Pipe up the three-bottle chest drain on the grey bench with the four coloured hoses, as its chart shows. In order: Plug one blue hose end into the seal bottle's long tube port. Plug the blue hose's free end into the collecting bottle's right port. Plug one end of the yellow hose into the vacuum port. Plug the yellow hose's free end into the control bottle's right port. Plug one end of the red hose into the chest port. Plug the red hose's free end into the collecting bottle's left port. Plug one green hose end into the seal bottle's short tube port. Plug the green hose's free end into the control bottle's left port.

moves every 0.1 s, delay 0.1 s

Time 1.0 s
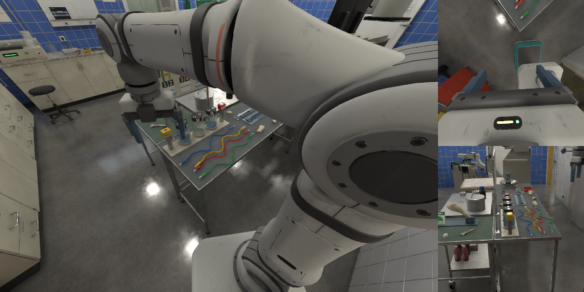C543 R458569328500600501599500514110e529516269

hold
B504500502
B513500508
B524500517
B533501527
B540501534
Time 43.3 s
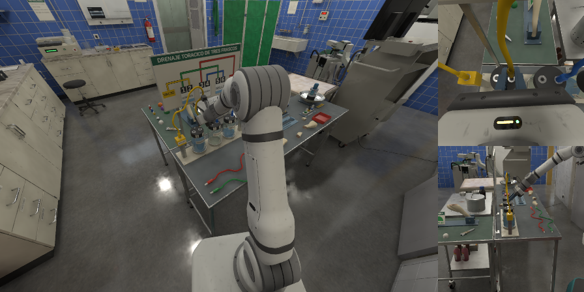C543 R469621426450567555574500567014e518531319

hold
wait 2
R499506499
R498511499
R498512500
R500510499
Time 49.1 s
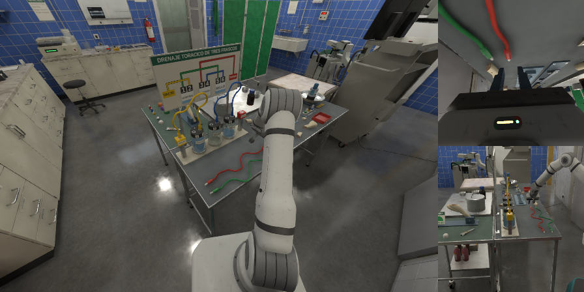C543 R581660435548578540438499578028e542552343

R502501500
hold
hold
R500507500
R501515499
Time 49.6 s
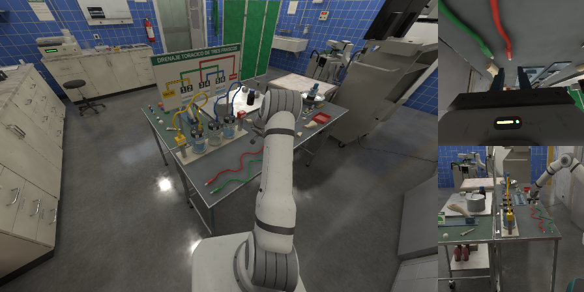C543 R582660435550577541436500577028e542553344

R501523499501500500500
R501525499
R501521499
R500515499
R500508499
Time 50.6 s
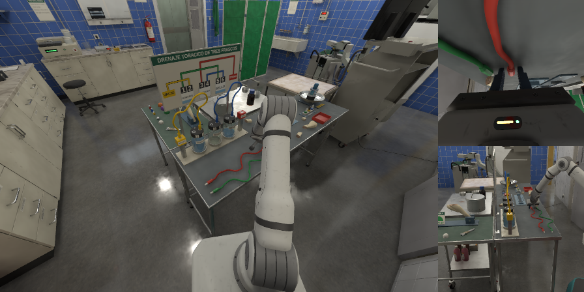C543 R582672435550576542436500577028e543559349

R500500499500500501500
R501494498500502504500
R500486499500505507500
R499476499501508510500
R498470499501510513500
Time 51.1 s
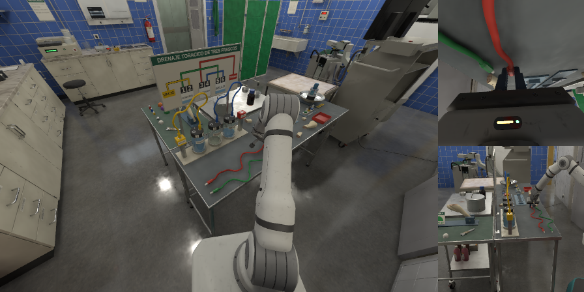C543 R582668435546579540440495580014e544557348

R496466501501512517500
R493464504501514521500
R486465510502516523500
R480469515502517525500
R475473520502517526500
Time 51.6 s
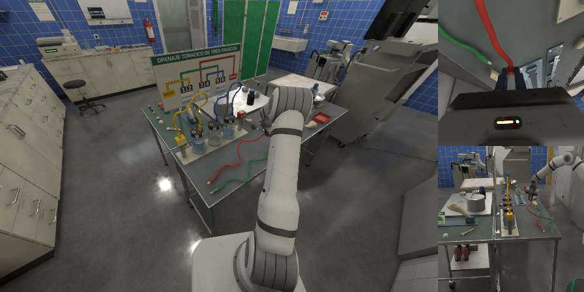C543 R577650438525591533468476591014e546549341

R473475522502517526500
R473475523502518526500
R473475524502518526500
R474476524502518526500
R474475524502518525500
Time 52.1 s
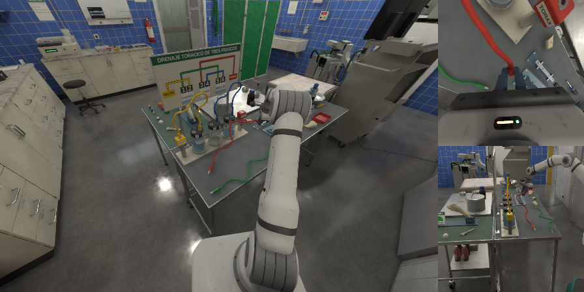C543 R563636450490594534513467594014e548553343

R474474524502517525500
R474474525502517526500
R474479526502518526500
R474483528502517525500
R474490528502516523500
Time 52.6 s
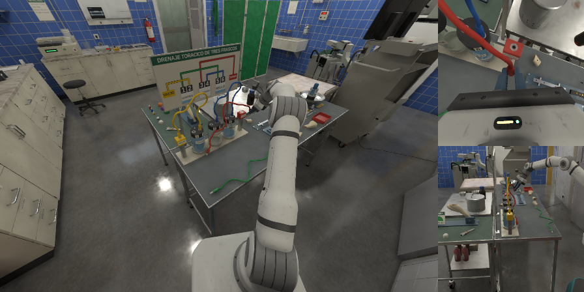C543 R548623464461580545556482581014e550559348

R477496526502514520500
R482499519502511515500
R488500513501507510500
R493500507500504506500
R497500503500502503500
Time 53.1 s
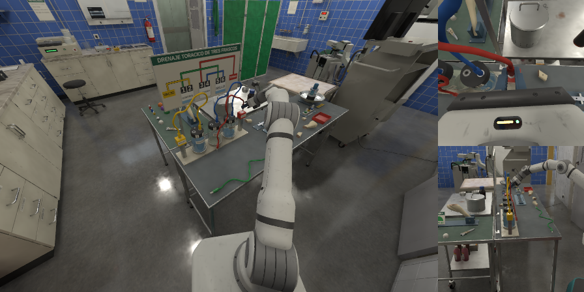C543 R539621475450566556574499567014e549566352

hold
R499499500500500501500
R500500500
hold
hold
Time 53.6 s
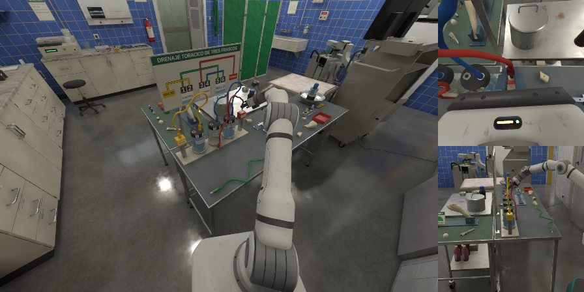C543 R538622475449565557575500567014e549567353

hold
hold
hold
R500500499
R500504499
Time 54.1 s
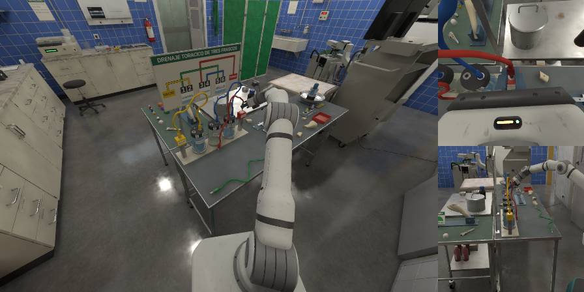C543 R538622475449565557575500567014e549567353

R500507499
R500509499
R500508499
R500509500
R500510500499500500500
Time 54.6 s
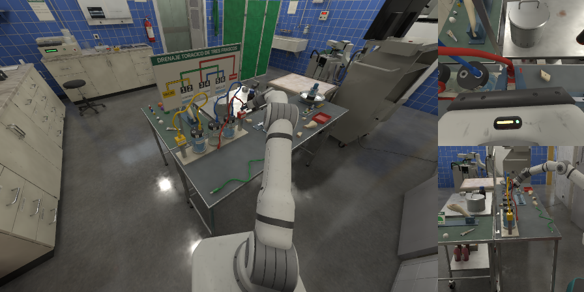C543 R538626475449565557575500567014e549567353

R500508499
hold
hold
hold
R500507499498500499500
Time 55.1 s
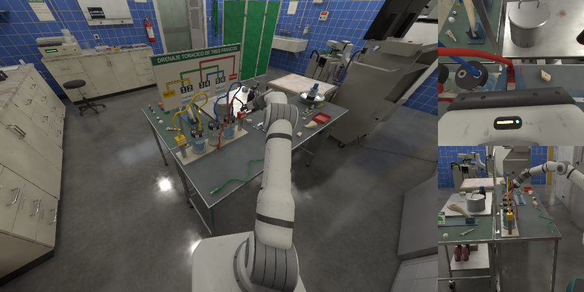C543 R538627475449564557575500567014e549568354

R499514500497500498500
R499521501
R498527502496499498500
R498532502
R498533502495500498500
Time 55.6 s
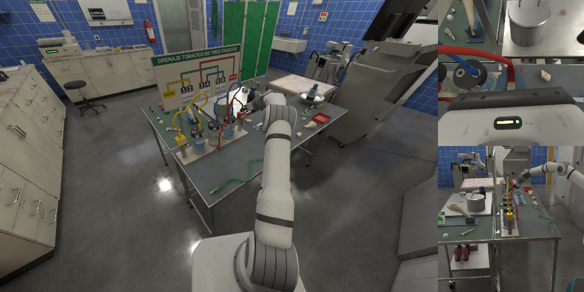C543 R538629477450565557574499567014e549570356

hold
R499520501496500499500
R499510500497500500500
R500503500
R500498499498500500500
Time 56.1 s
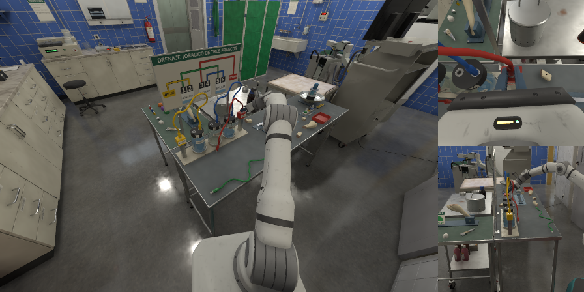C543 R538629476449564557575500567014e549569355

R500496499
hold
R500496499500500500500
hold
hold
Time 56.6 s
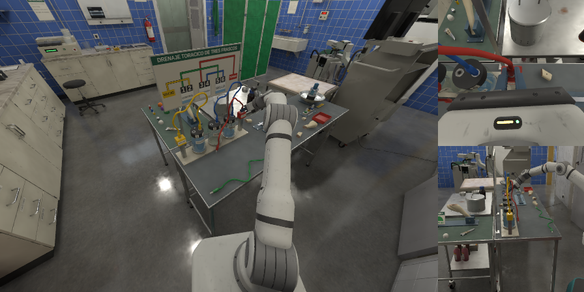C544 R538629475449565556575500567014e549569354

R500497499500500500514
hold
R500499499
R502503498
R507502492
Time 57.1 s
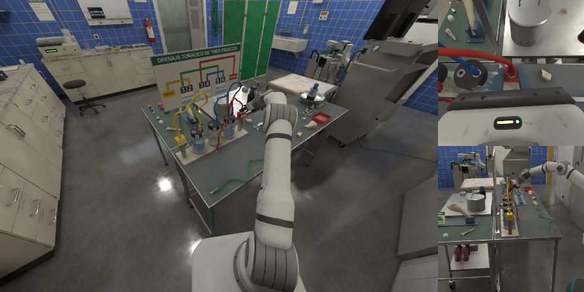C543 R538628475449565557575500567028e549568354

R513499482499501501500
R516500470497502501500
R514504461495503502500
R500511454492504503500
R485517450489505504500
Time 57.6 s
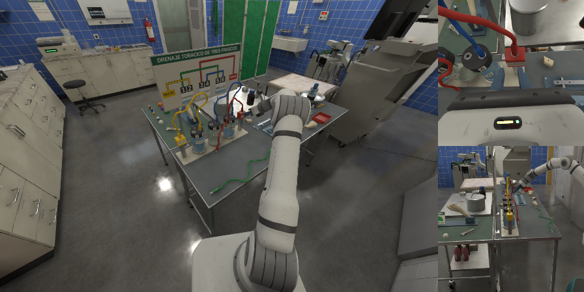C543 R544630461450567555577506563028e551558347

R475521450488506504500
R471522451487506504500
R469522453487506504500
R467522455487506505500
R462523459487506505500
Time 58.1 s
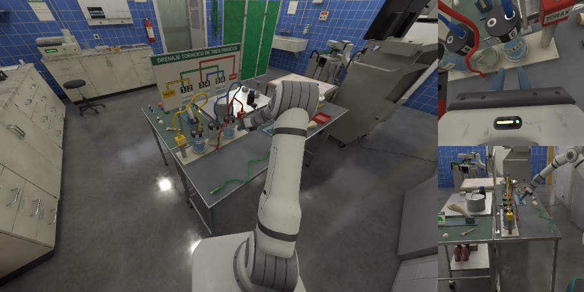C543 R530641434450574545583525551028e545544336

R459523464487506504500
R459521472488506504500
R462517481490505504500
R470513489492503503500
R480509494495502502500
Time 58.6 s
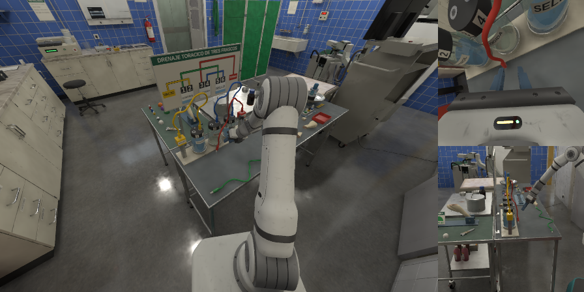C543 R509652419448578534585541535028e536541333

R489504497498501501500
R494501498
R497500499499500500500
R499500500
hold
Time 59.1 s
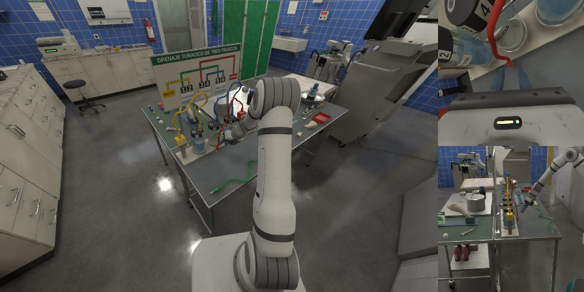C543 R504654417448579532585543531028e533541334

hold
R496506501504499500505
R491513502507497499500
R485521504509496498500
R482524505510496498500
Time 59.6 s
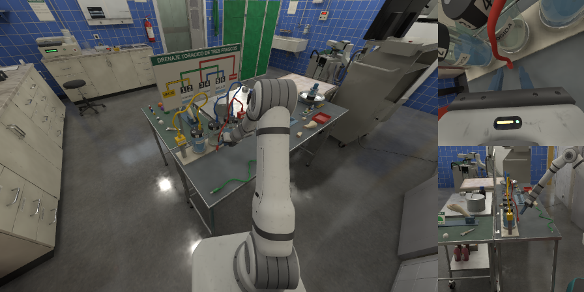C543 R501658418448577536584540537033e532543336

R485521506508497499500
R489515506
R494509504
R497504502
hold
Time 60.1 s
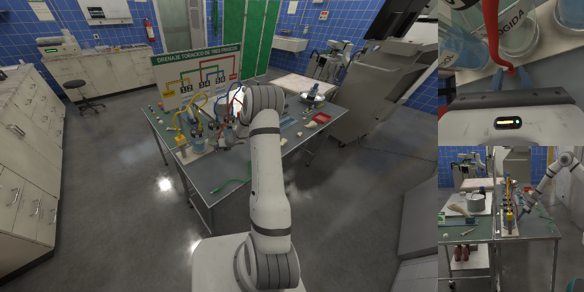C543 R495667421447574541583535543033e528549342

R500500500
hold
R500500500
hold
hold
R500500500500500500467
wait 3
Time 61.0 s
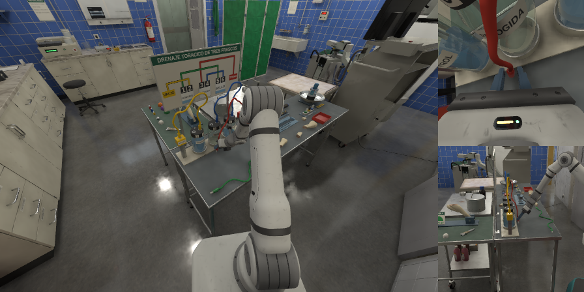C543 R495667421447574541583535543022e528549342

hold
hold
R502494497501499499500
R505483493502499498500
R508469489503499497500
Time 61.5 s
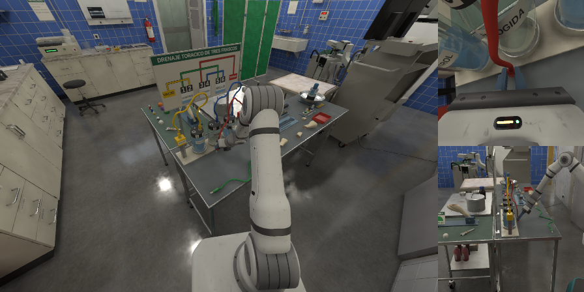C544 R495666421447575541583535544015e528549341

R511457487505498496500
R509448491507497494500
R503442501508496492500
R494441513508495492500
R486443525509495492500
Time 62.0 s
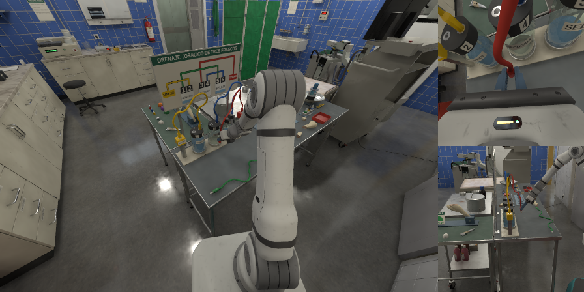C543 R499642417453575547584522550014e529534324

R481453534509496492500
R476467539508497493500
R477481536507498495500
R483494527505498497500
R489499516
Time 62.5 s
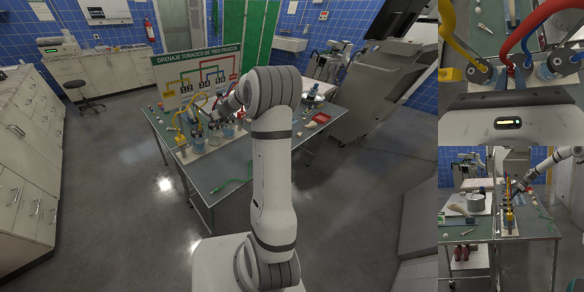C544 R489621434459573554582503558014e524532322

R495501508
R498501503501500499500
R499500501
hold
hold
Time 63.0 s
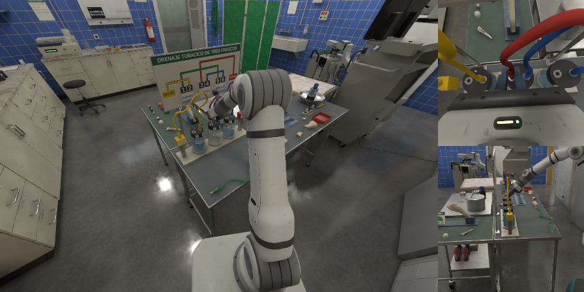C543 R486621439460573556581500559014e522535325

hold
R500506500
R500512500
R499513500
R500509499
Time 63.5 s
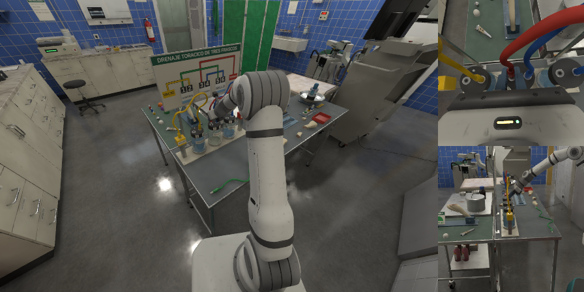C543 R486624439460573556581500559014e522536326

R502505496
R504506495
R501506498
R500509500498500499500
R499509500
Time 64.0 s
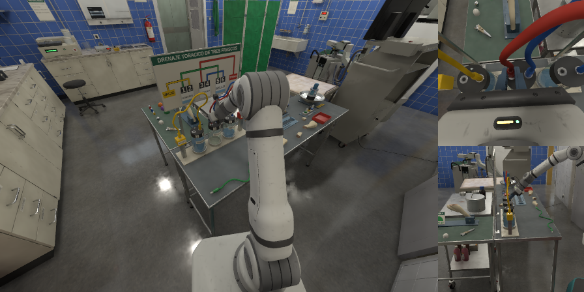C543 R486626438459572557581499559014e522536327

hold
hold
R499513501498500499500
R499521502497500498500
R498528502
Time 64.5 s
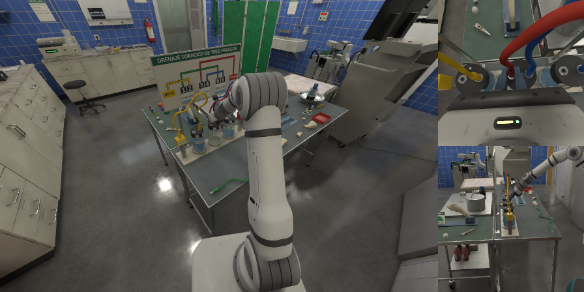C543 R486627439460572556581499558014e521537329

R498533503496500498500
R498533503495499497500
R498530503
R498521502496500498500
R499511501497500499500
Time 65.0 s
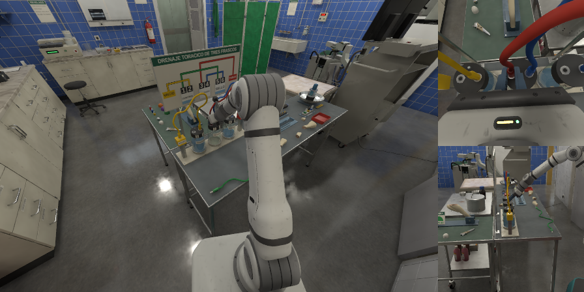C543 R485629440460572557581499559014e521538331

R499504500498500499500
R500499500499500500500
R500498500
R500497500
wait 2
R500498500499500499514
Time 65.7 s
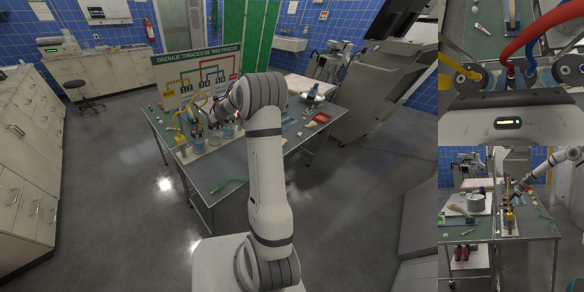C543 R486629438459572556581500559014e522537328

hold
R500499500
R501500498
R507501489500498498500
R516499480500496496500
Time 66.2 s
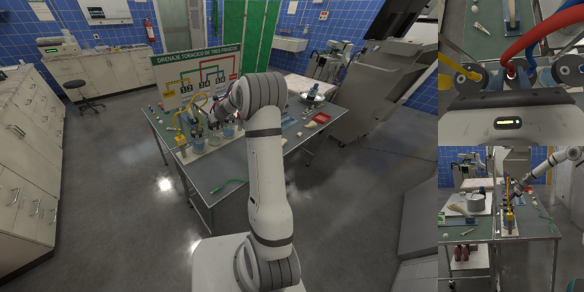C543 R486628438460573556581500559028e522537328

R528500472499492491500
R538505470499488486500
R545512479499484481500
R549517490498480477500
R551520496498479475500
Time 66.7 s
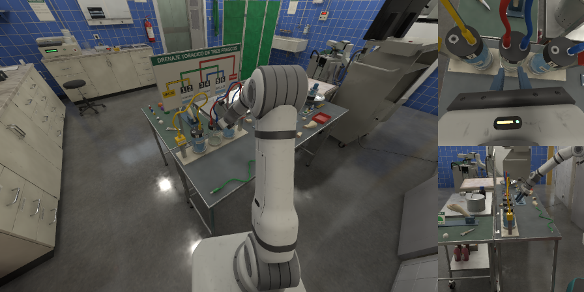C543 R502631426466581549567484572028e527532321

R552521497498479475500
R552520497498478475500
R552519498498478475500
R552519499498479475500
R551518499499479475500
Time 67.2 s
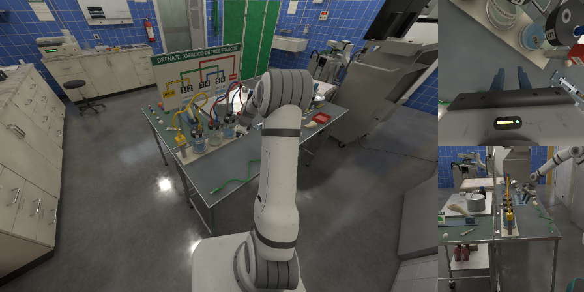C543 R530641424490593536521466592028e533535326

R551518499499479475500
R552518499498479475500
R552517500499479475500
R551517500499479475500
R548516500499479476500
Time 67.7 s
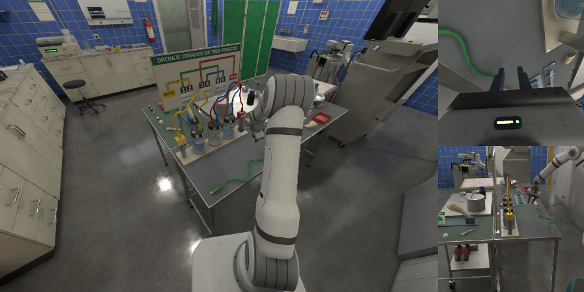C543 R559651423519591536468471590028e539539331

R545515500499481478500
R540512500499483480500
R535511500499485482500
R524508501500489488500
R514505501500494493500
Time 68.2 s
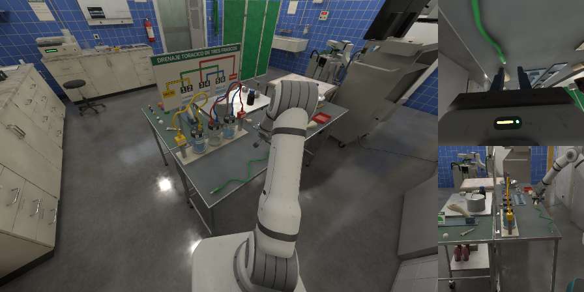C543 R582659424540580544432493573028e545544336

R507502500500497496500
R504500500500498497500
R504500500
R503501500500499498500
hold
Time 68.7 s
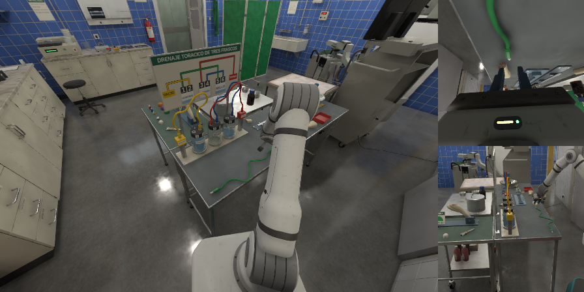C543 R587660424543577547427499568028e547546337

R500500500
hold
hold
R500507499500500500503
R500515499
R501522499
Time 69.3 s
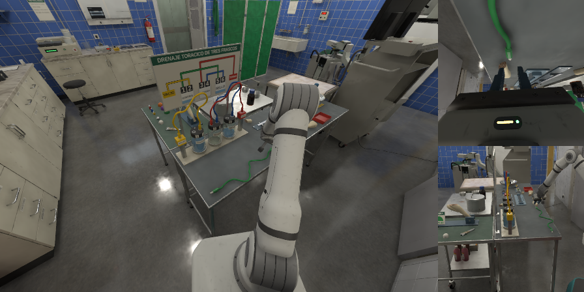C543 R587661424544576547427500568031e547546338

R501525499
R500521499
R500515500
R500507500
hold
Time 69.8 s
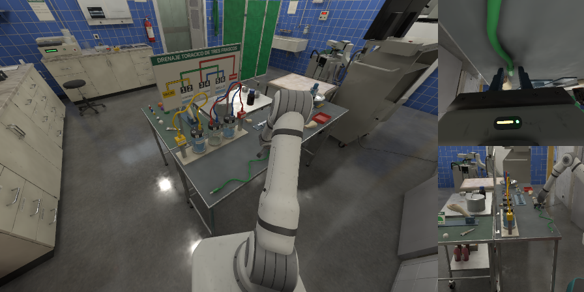C543 R587672424544576547427500568031e549553343

R500503500
hold
R500503500500500500469
R500502500
R500501500
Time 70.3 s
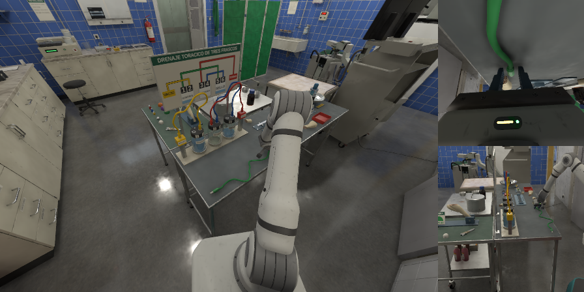C543 R587672424544576548427500568031e549553343

hold
R501500499499500501500
R501495499499502503500
R500488499500505506500
R499482499500507508500
